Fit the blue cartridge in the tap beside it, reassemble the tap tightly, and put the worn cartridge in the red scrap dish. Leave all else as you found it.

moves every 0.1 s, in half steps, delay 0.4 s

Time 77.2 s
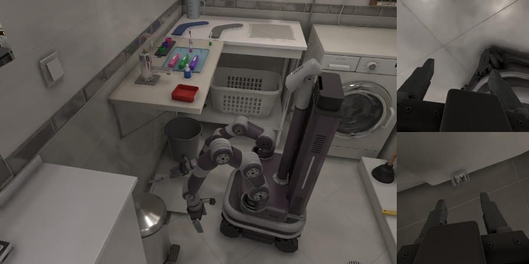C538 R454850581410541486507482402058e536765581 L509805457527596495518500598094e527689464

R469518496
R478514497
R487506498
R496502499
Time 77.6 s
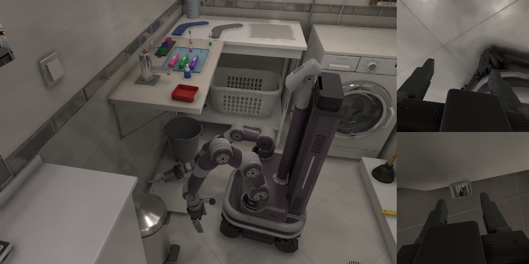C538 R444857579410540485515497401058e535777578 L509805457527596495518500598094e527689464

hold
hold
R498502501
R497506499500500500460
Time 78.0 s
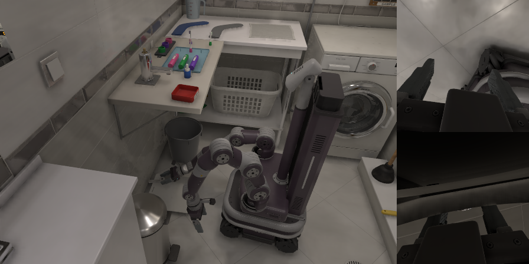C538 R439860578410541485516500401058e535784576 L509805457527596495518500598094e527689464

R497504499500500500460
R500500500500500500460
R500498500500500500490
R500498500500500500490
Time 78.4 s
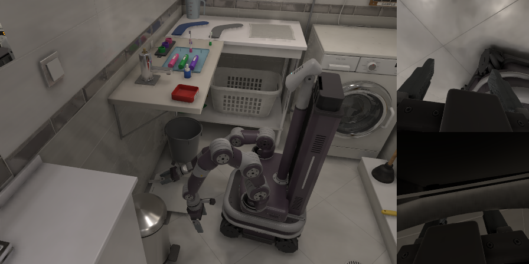C538 R438861578410541485516500401058e535786576 L509805457527596495518500598094e527689464

R500498500500500500490
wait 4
R507486502
R516470503497502499500
R530450503485510494500
R549440503468518487500
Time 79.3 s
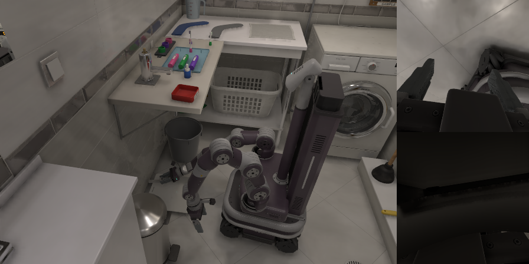C538 R438861578410541485516500401039e535786576 L509805457527596495518500598094e527689464

R566436508453530480500
R573440512441540473500
R575440515437548475500
R576436521439552476500
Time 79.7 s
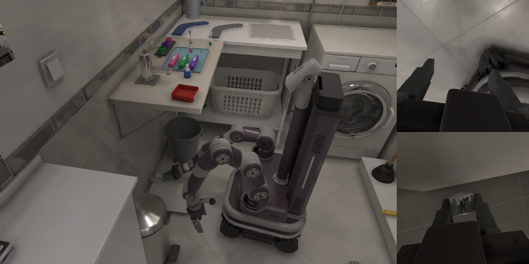C538 R443854579410542487511492401039e534776577 L509805457528596495518500598094e527689464

R573434531441556480500
R572434539442560483500
R575442547444564485500
R576448553449566485500
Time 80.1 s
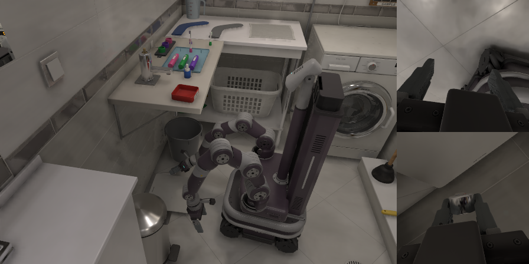C538 R461840583417555495471449419039e537744578 L509805457528596495518500598094e527689464

R580456556451568487500
R583462559452568489500
R587468558453572490500
R587474553454572490500e533444517 Le498500501
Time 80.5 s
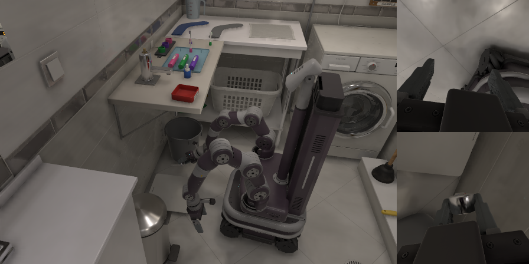C538 R475828591423564506440431460039e542729579 L509805457528596495518500598094e527689464

R588480549457574491500
R589484546458576495500
R590488542460576499500
R589490540461578498500
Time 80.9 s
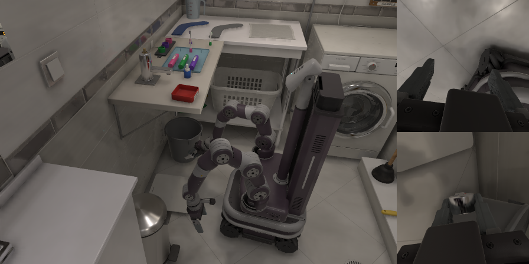C538 R493821603435574518429433519039e551714582 L509805457528596495518500598094e527689464

R589494534463578497500
R590494531464580499500
R590496529467580502500
R590498525469580502500
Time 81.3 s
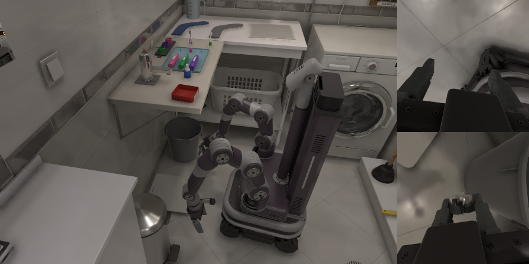C538 R512818612449583525453449572039e558705586 L509805457528596495518500598094e526689464

R591498520469580502500
R590500519471580501500
R587502515473582501500
R576500513477578501500
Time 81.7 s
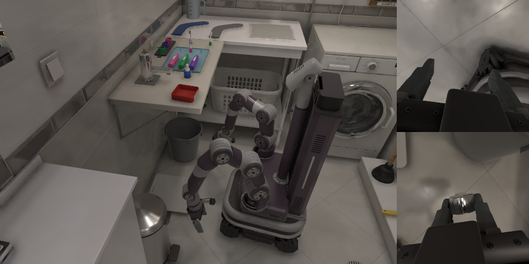C538 R531818618465589527503472596039e565699589 L509805457527596495518500598094e526689464

R558500508484560501500
R542500505487540500500
R522500503494522500500
hold
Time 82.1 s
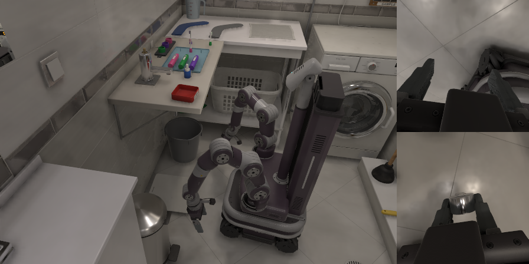C538 R551818622480595524563493577039e574696594 L509805457527596495518500598094e526689464

hold
R502498499
hold
hold
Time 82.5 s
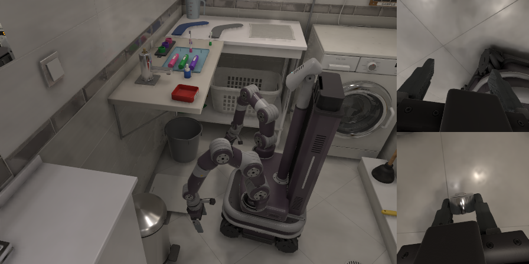C538 R556818623485596522577498564039e576695595 L509805457527596495518500598094e526689464

R500494500 L501496497
R500488500e500490500 L501490497e504492499
R500482500e499484503 L500482500e502484499
R500476500e497476505 L500476500e500478500
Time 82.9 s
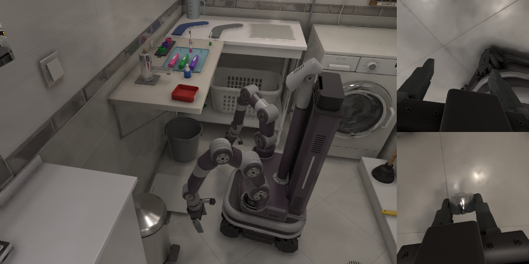C538 R557818623485596522577497564039e576695595 L509805457527596495518500598094e526689464

R500470500e500472500 L500470500e500472500
R500464500e503466497 L500464500e504468501
R500458500e506462492 L500458500e509464501
R500464500e503468497 L500464500e504468501
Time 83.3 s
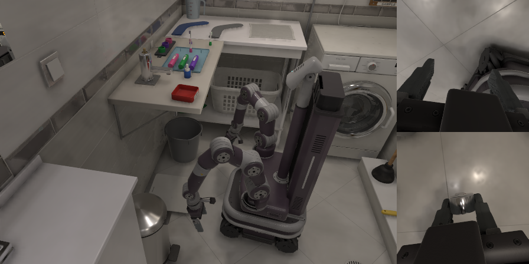C538 R557815623485596522577497564039e576693595 L509802457527596495518500598094e527687464

R500468500e502470499 L500470500e500470500
R500470500e500472500 L502472499e497472499
R500468500e500470500 L502468499e500470500
R500466500e500468500 L500468500e500470500
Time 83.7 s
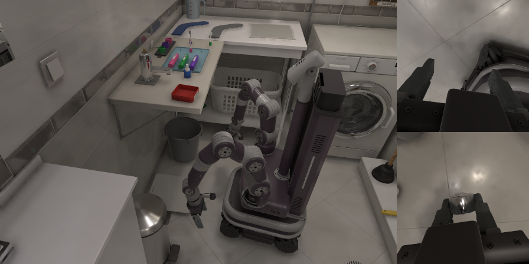C538 R556807623485596522577497564039e576684594 L509794457527596495518500598094e528678464

R502470499e501470502 L500470500e498472501
R502470499e501472502 L500470500e500472500
R500470500e500472500 L500470500e500472500
R500470500e500472500 L502472499e497472499
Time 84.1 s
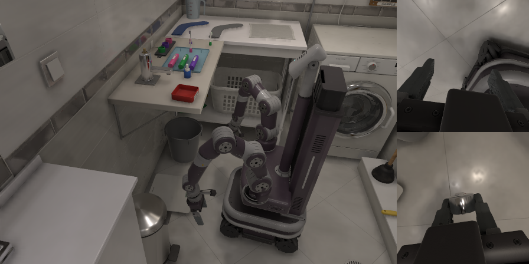C538 R556801623485596522577497564039e576680594 L509788457527596495518500598094e528673464

R500470500e500470500 L502470499e500470500
R500468500e500470500 L500468500e500470500
R500470500e500470500 L500470500e500470500
R500470500e501470502 L500470500e500472500
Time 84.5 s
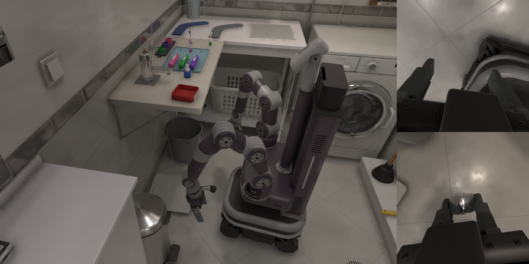C538 R556794623485596522577497564039e576672594 L509781457527596495518500598094e528665464

R502470499e502470499 L502470499e500472500
R502468499e501470497 L502470499e500470500
R500468500e502470499 L502470499e500470500
R500466500e500468500 L500468500e500470500
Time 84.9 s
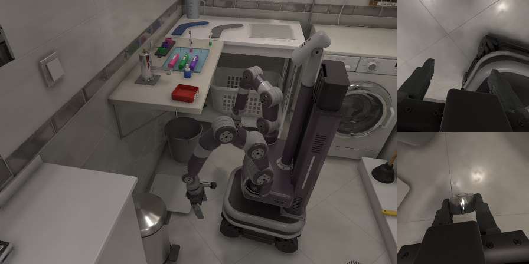C538 R556788623485596522577497564039e576665594 L509775457527596495518500598094e528659464

R500466500e500468500 L500468500e500470500
R500470500e501472502 L500470500e497472499
R502472499e499472503 L502470499e500472500
R502468499e502470499 L502468499e502470499
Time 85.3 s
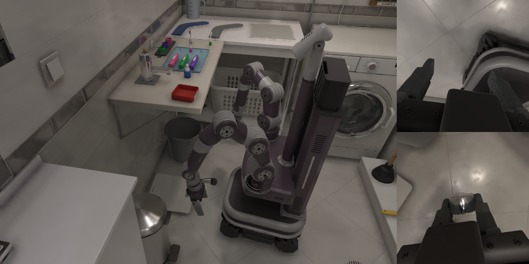C538 R556782623485596522577497564039e577661594 L510769457527596495518500598094e528654464

R500470500e500470500 L500472500e499472498
R499470498e500472500 L500472500e500472500
R499472498e500472500 L500472500e500472500
R502470499e502472499 L502470499e500472500
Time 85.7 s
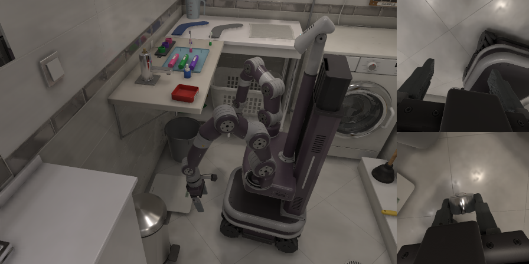C538 R556776623485596522577497564039e576654594 L510762457527596495518500598094e528648464

R502470499e500472500 L502470499e500472500
R500468500e502470499 L500470500e500470500
R500468500e502470499 L500468500e500470500
R500470500e501472502 L502470499e499472498
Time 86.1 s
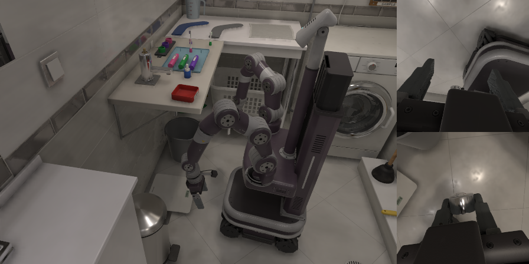C538 R556770623485596522577497564039e576648594 L509757457527596495518500598094e528642464

R502470499e501470502 L502470499e500472500
R502468499e502470499 L500470500e500470500
R500470500e501470502 L500470500e499472498
R500470500e500472500 L502472499e500472500
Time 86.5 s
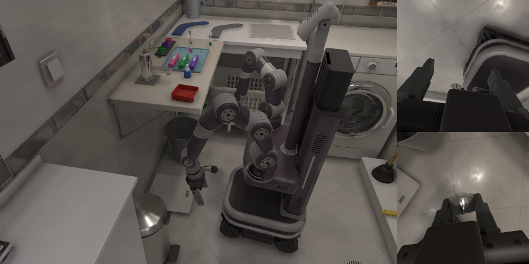C538 R556763623485596522577497564039e576640594 L509749457527596495518500598094e528634464

R500468500e501470497 L502468499e502470499
R502472499e500474500 L501470497e499472498
R502472499e499472503 L500472500e499472498
R500468500e500470500 L500470500e500472500
